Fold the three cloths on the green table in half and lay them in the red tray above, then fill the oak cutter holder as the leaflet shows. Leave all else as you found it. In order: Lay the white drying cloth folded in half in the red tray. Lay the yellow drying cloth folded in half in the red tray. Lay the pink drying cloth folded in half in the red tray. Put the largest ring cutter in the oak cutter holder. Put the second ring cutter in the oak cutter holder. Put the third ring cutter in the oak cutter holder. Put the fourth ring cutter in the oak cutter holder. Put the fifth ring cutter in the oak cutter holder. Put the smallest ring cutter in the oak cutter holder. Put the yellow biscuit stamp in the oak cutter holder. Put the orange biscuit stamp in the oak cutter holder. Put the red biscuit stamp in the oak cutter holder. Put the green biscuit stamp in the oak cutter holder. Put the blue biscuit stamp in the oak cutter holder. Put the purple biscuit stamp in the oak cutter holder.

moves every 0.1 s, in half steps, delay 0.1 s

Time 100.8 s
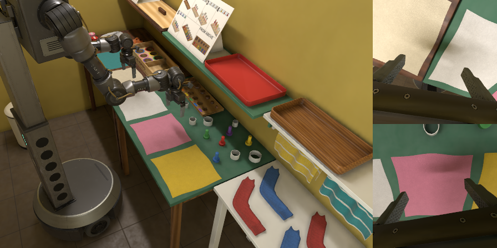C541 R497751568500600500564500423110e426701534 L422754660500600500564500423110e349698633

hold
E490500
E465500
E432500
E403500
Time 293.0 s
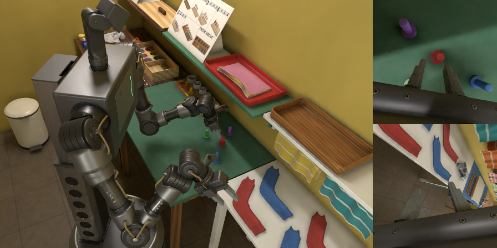C541 R549720404568572486571431485050e468739387 L558769542542591501501501400034e465750539

hold
hold
L504506501
L509514501
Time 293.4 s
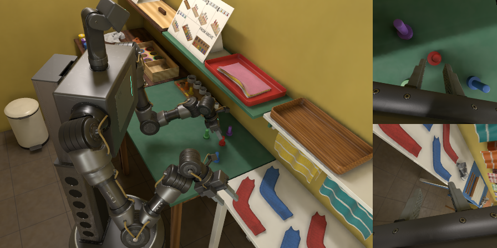C541 R549720404568572486570431485050e468739387 L559770541542591500501500400034e465750540

L514522500
L517528500
L518530498
L517528500
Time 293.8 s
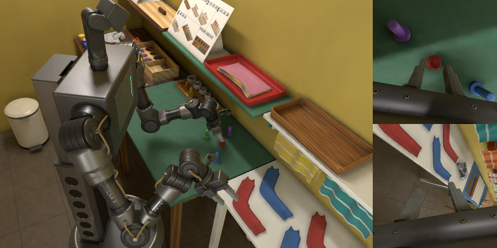C541 R549720404568572486570431485050e468739387 L561775541542591501501500400034e466750544

L514522500
L510516500
hold
hold
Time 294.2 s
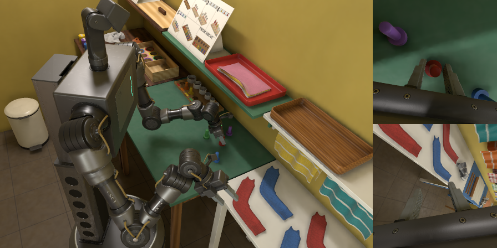C541 R549720404568572486570431485050e468739387 L564779541542591501501500400034e468749549

hold
L500500500500500500497
hold
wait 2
L500500500500500500497
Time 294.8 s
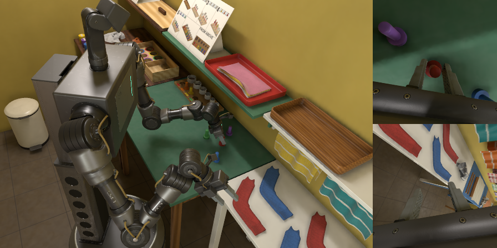C541 R549720404568572486570431485050e468739387 L564779541542591500501500400031e468749549

hold
L500500500500500500497
hold
L500498500500500500497
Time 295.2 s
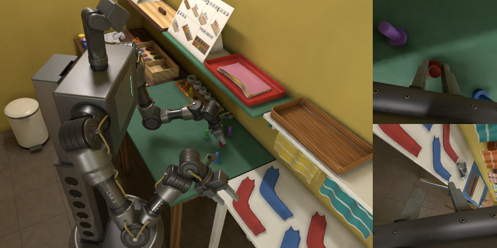C541 R549720404568572486570431485050e468739387 L564779541542591500501500400025e468749549

hold
L500500500500500500497
L500500500
L500500500500500500497
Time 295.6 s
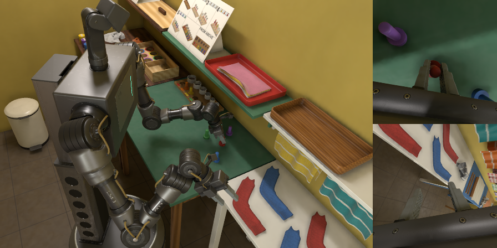C541 R549720404568572486570431485050e468739387 L564779541542591500501500400019e468749549

hold
L500500500500500500497
hold
hold
L500500500500500500497
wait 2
L501480506
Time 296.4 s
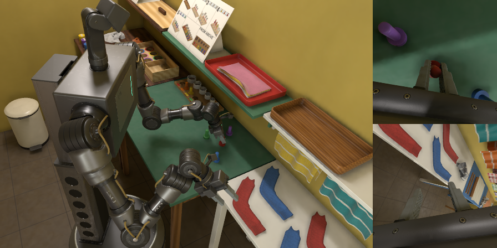C541 R549720404568572486570431485050e468739387 L564779541542591500501500400017e468749549

L500458514500498500500
L495444535500492500500
L482446556500488500500
L472458574500486500500
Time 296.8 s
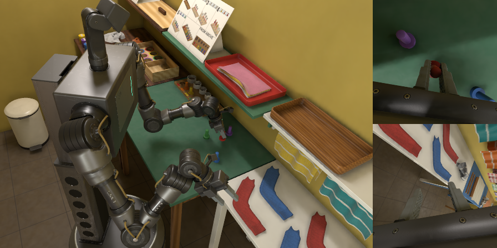C541 R549720404568572486571431485050e468739387 L564771546542591502504500400017e469749544

L465472583500486500500
L459486586502486501500
L454496585502486501500
L453500584502484501500
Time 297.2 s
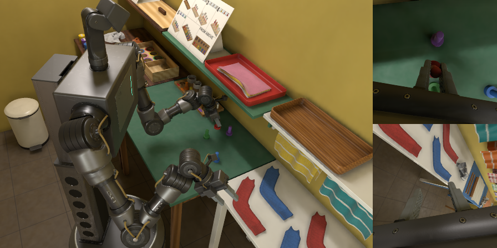C541 R549720404568572486570431485050e468739387 L556766562542591506513500401017e469749538

L451500583500484500500e494500488
L450500585500484500500e499498487
L448500583500484500500e503498492
L449500582502484501500e504500501
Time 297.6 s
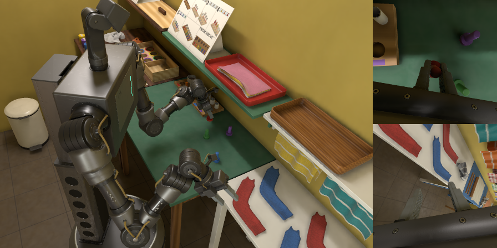C541 R549720404568572486570431485050e468739387 L547766579541591509524499403017e467749535

L449498582502484501500
L448498583502484501500
L448500583502484501500
L449500582500486500500
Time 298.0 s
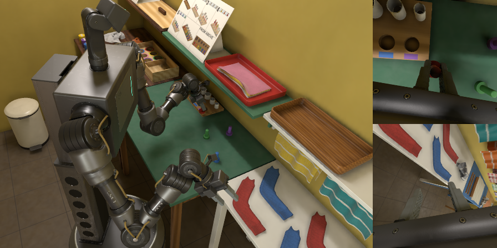C541 R549720404568572486571431485050e468739387 L536766596539591514534500406017e469748535

L448500583500486500500
L449500582502486501500
L449500582502484501500
L448498583500484500500
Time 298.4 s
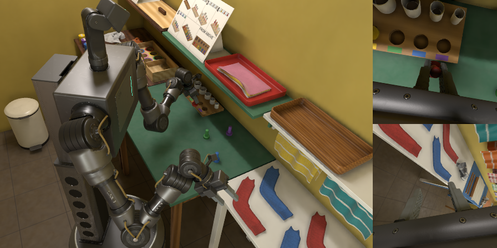C541 R549720404568572486570431485050e468739387 L526766612538591518543500410017e474747539

L448498583500484500500
L448500583502486501500
L451502580502486501500
L451502583502486501500
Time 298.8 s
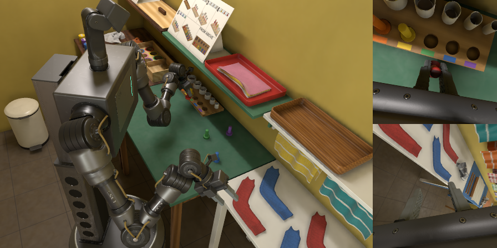C541 R549720404568572486570431485050e468739387 L515766631536591522553500415017e477746550

L453500584500486500500
L454500585500486500500
L457502585500486500500
L459502586502486501500
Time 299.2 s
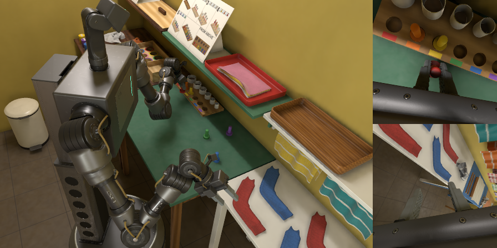C541 R549720404568572486570431485050e468739387 L507767646534591525560499420017e478745560

L464502589502486501500
L474502592500488500500
L487504591500490500500
L508504582
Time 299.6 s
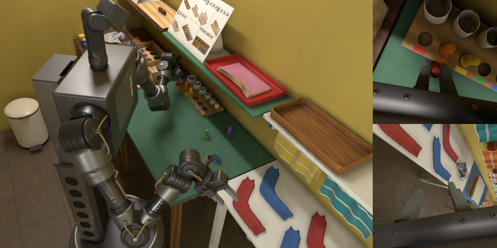C541 R549720404568572486570431485050e468739387 L501767665531591528567499426017e475742575

L529504567
L537504548
L531502532
L518500516
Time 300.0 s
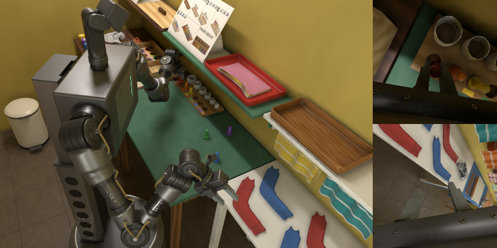C541 R549720404568572486570431485050e468739387 L506769678531591528568500427017e474737588

hold
hold
hold
hold
L502510501
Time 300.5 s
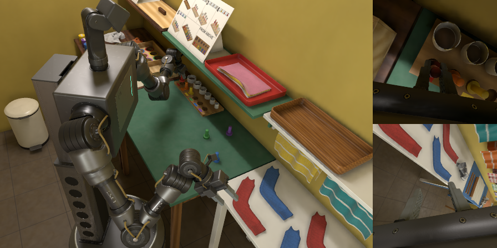C541 R549720404568572486570431485050e468739387 L508768679531591529568500427017e474736590

L502518501
L502522501500498500500
L501520498
L500516500
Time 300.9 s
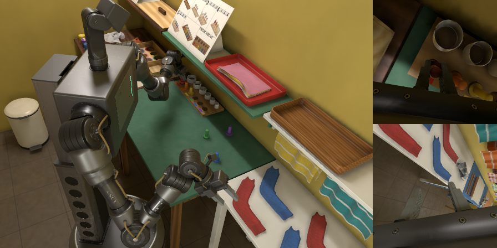C541 R549720404568572486570431485050e468739387 L508772679530591529569500428017e473737589

L498514499
L500510500
L500508500
L500504500
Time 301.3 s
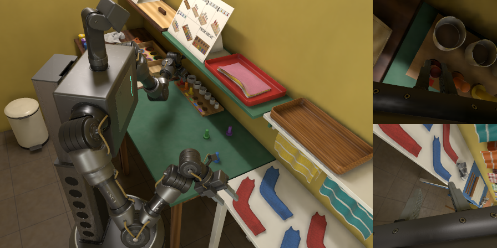C541 R549720404568572486570431485050e468739387 L508775679530591529569500428017e473737589

hold
hold
hold
L500504500
L500508500
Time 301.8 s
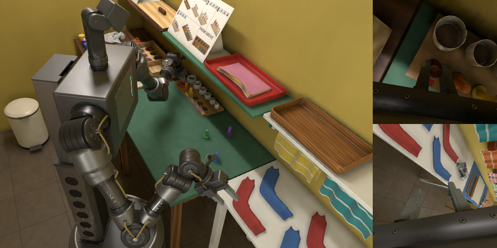C541 R549720404568572486570431485050e468739387 L508775679530591529569500428017e472737589

L500510500
L500508500
hold
hold
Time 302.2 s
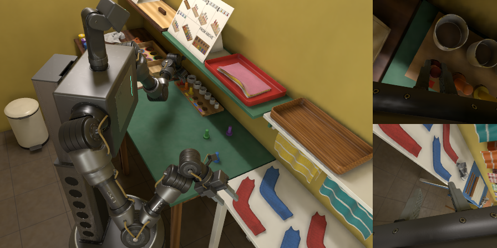C541 R549720404568572486570431485050e468739387 L508777679531591529569500428017e472737589

hold
L498504499500500500517
hold
hold
L500502500
